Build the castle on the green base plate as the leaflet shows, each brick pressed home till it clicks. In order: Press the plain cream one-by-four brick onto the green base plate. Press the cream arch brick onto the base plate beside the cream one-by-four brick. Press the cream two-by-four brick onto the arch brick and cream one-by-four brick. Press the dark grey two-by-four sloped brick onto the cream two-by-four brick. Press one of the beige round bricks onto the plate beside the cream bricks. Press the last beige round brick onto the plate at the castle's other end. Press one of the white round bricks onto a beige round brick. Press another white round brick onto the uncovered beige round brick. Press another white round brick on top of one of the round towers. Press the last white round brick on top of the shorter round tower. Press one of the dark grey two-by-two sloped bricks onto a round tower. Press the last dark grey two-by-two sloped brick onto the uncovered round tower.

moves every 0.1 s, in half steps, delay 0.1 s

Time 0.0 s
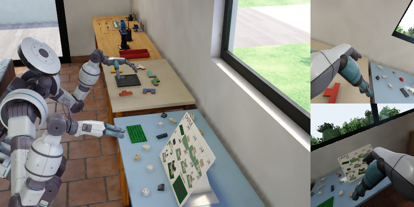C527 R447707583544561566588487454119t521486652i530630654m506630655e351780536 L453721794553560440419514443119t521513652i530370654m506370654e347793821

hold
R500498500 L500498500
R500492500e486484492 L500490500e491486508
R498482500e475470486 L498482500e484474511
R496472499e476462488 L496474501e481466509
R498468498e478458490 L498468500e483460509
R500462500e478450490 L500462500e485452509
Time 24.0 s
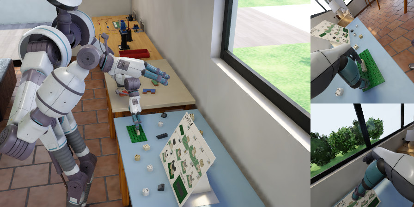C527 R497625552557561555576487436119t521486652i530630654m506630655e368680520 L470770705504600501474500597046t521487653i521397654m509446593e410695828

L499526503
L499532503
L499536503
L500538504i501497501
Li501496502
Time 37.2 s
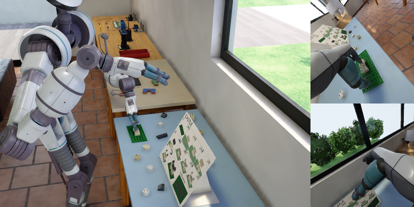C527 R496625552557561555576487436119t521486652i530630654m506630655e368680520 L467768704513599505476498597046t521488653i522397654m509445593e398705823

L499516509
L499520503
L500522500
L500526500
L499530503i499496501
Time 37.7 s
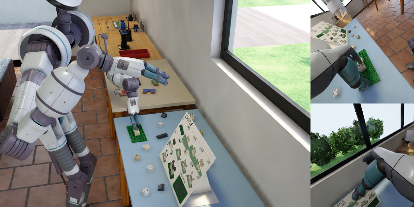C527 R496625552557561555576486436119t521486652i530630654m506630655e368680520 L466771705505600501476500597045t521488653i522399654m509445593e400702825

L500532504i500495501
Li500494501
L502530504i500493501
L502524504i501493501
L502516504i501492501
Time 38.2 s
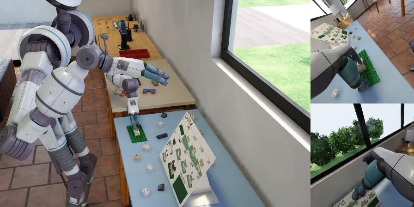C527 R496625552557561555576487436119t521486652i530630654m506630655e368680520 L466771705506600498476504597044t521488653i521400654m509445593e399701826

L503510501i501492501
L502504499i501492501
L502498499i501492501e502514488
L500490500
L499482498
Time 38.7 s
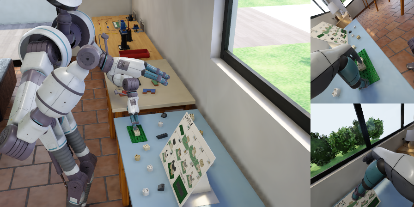C527 R496625552557561555576487436119t521486652i530630654m506630655e368680520 L466770706505600501476501597048t521488653i522394655m509445593e400702825

L501476497i499501500
L500482500i499505499
L500492500
L500498500i500504499
Li500501500
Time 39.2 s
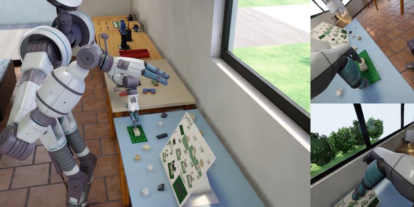C527 R496625552557561555576486436119t521486652i530630654m506630655e368680520 L466766706504600502476499597047t521487653i521395655m509445593e401702826

hold
hold
L516484508501502497500t500503500i500497500
L539472517502504495500t500506500i500494500
L564480526503506490500t500510500i500491500
L583498533503506486500t500511500i500490500
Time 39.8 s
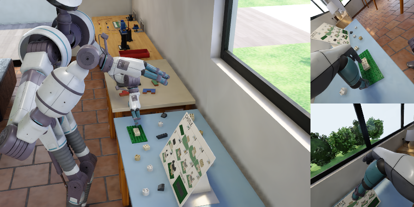C527 R496625552557561555576486436119t521486652i530630654m506630655e368680520 L471763707507600503478498597050t521490653i521393655m509445593e404700827

L592504536502508484500t500510500i500490500
L590506537502508484500
L590506537502508484500
L590506537502508484500
L591506539501508482500
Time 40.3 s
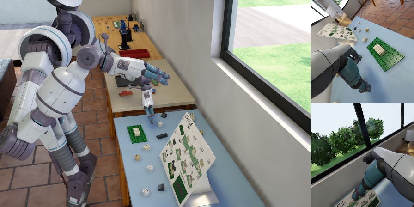C527 R497625552557561555576487436119t521486652i530630654m506630655e368680520 L495763717520598504485499599070t521503653i521380655m509445593e413696827

L591506539501508482500
L591506539501508482500e523502488
L590506537501508482500
L590508537502508484500
L590508537502508484500
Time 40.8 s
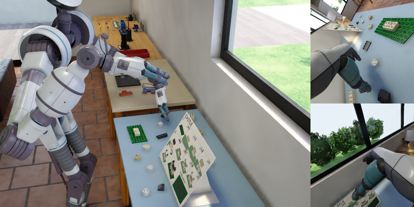C527 R496625552557561555576486436119t521486652i530630654m506630655e368680520 L520765727536593503493500600070t521503653i521380655m509445593e420695825

L590506537501508482500
L589506539500508483500
L589506539500508483500
L586506536500508483500
L570506530501506487500
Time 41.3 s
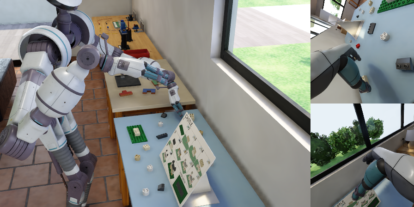C527 R496625552557561555576487436119t521486652i530630654m506630655e368680520 L546766737549587499501500600070t521503653i521380655m509445593e428697820

L551504520500504489500
L526502511
L508500503
hold
hold
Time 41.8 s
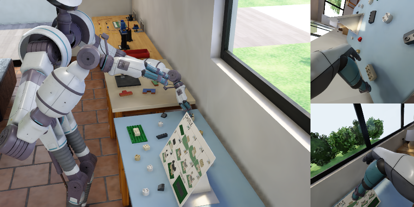C527 R497625552557561555576487436119t521486652i530630654m506630655e368680520 L558767742556583497504501600070t521503653i521380655m509445593e433699816

hold
hold
L503518501t500495500i500503500
L505534502502498499500t500491500i500507500
L507544501t500489500i500510500
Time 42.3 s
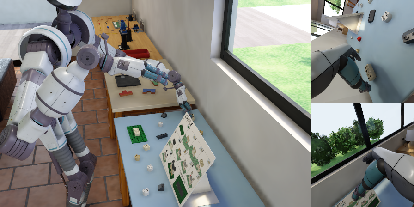C527 R496625552557561555576487436119t521486652i530630654m506630655e368680520 L558770742556583497504500600066t521500653i521382655m509445593e433700815

L512540502t500489500i500510500
L509530501t500489500i500510500
L506516500t500489500i500510500
L503506501t500489500i500511500
Lt500491500i500511500
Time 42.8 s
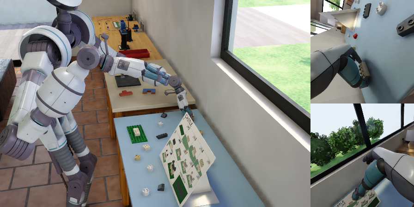C527 R497625552557561555576487436119t521486652i530630654m506630655e368680520 L560777742556583498504500600041t521483653i521399655m509445593e434704811

Lt500499500i500503500m500500499
Lt501491499i501510499m500500496
Lt502482498i503518498
Lt502481497i503519497m500500496
Lt502478497i503522497m500500496
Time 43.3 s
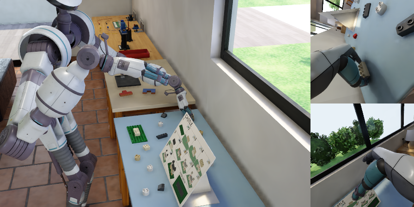C527 R497625552557561555576487436119t521486652i530630654m506630655e368680520 L560778742556583498503500600037t521481653i521402655m509445589e434704811

Lm500500496
L499496498m500500496
L491474495m500500496
L480452489500498500500
L453454474500496500500t502478496m500500496
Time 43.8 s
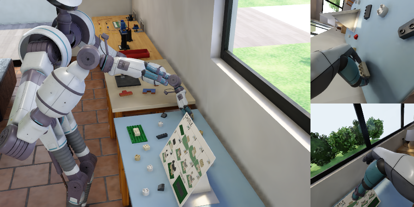C527 R497625552557561555576487436119t521486652i530630654m506630655e368680520 L559774742556583499503499600036t521481653i522403655m509445583e433703812

L425472459500494500500
L411486452500492500500
L411490450498492501500m500499498
L411494450498492501500
L411494450500494500500
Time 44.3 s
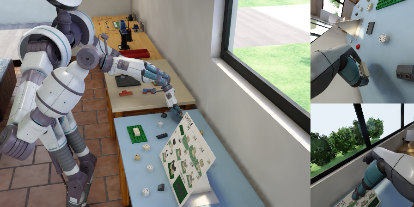C527 R496625552557561555576487436119t521486652i530630654m506630655e368680520 L538768730556583503496499600036t522480653i522402655m509445579e423700820

L411492450500494500500
L411492450500492500500e439532493
L409494451500492500500e436540485
L411494450500492500500e433542480
L411492450500492500500e433542473
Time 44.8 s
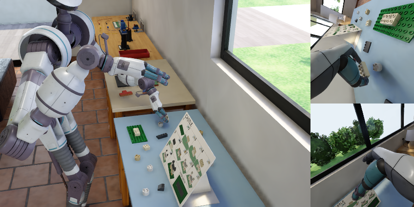C527 R496625551557561555576487436119t521486652i530630654m506630655e368680520 L514766717556583507489499599037t522480653i522402655m509444578e407706820

L411492450500492500500e429542468
L411496450501492502500e427544463
L411494450500492500500e425542459
L411492450500492500500e422540456
L411494450501492502500e420538451
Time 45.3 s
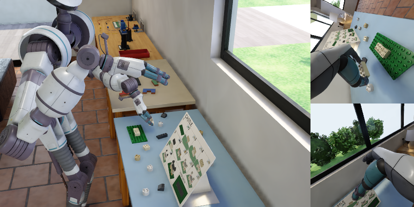C527 R497625552557561555576487436119t521486652i530630654m506630655e368680520 L489763704555583511481499598037t522480653i522402655m509444578e388717812

L416496452500492500500e421534448
L424506457500494500500e422528452
L447520472500496500500e443518465
L476524484e468508479
L491522495
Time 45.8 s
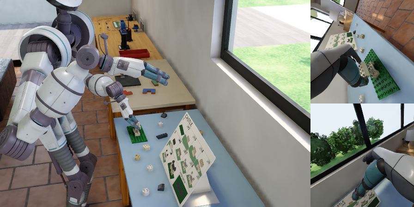C527 R496625551557561555576486436119t521486652i530630654m506630655e368680520 L471765694554583514476499597037t522480653i522402655m509444578e368725800

L497510499
L498504501501500502500
hold
L500500500
hold
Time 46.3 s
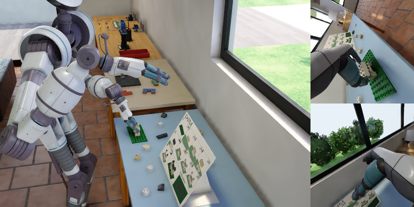C527 R496625552557561555576487436119t521486652i530630654m506630655e368680520 L470767694554583515476499597037t522480653i522402655m509444578e366726798

L500502500
L501508502
L501514502499498498500
L501510502
L500504500
L502504499
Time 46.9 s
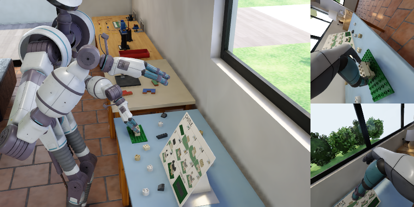C527 R497625552557561555576487436119t521486652i530630654m506630655e368680520 L470769694554583515475499597037t522480653i522402655m509444578e365726798

L500506500
L500504500
L500504500
hold
hold
L503504501t502469493i504532493
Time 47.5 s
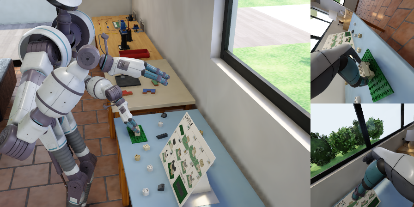C527 R496625552557561555576487436119t521486652i530630654m506630655e368680520 L470770694554583515475499597037t521480653i521402655m509444578e364726798

L504504500t503466492i505534492
L504510500i505535492
L502516499t503466492
L502520499
L503526501
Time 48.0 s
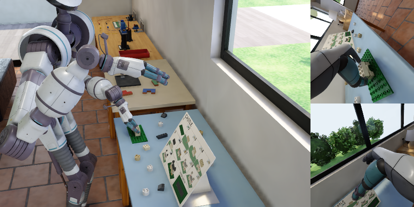C527 R496625552557561555576486436119t521486652i530630654m506630655e368680520 L470770694555582515475500597036t519480653i521403655m509444578e364726797

L503528501t505466492
L505526502
L505526502
hold
L505520502
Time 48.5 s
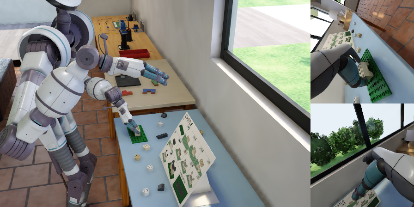C527 R496625552557561555576487436119t521486652i530630654m506630655e368680520 L470771694555582515474500597036t518480652i521403654m509444578e363726797

L505514502
hold
hold
hold
hold
L503512501t504474495i504526495
